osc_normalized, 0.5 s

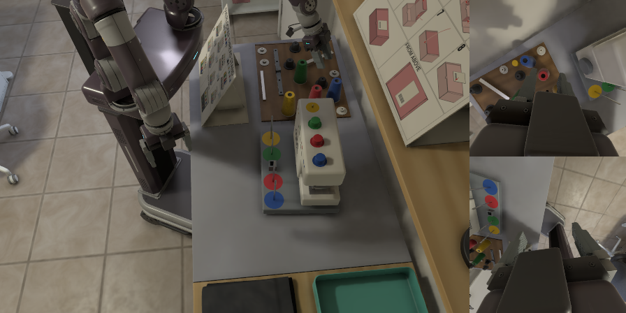R 274 -328 378, 0 0 -100, -64 -76 -1, 94. L 546 282 264, 44 -5 -90, -22 -97 -5, 43. Base. Camera 696 -778 1226, -25 49 -83, 92 39 -5

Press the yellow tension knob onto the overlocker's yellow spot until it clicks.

[0.004, 0.001, -0.001, 0.000, 0.000, 0.000, -1.00, 0.154, 0.582, -0.430, -0.090, -0.040, -0.103, 0.09, 0.000, 0.000, 0.000]
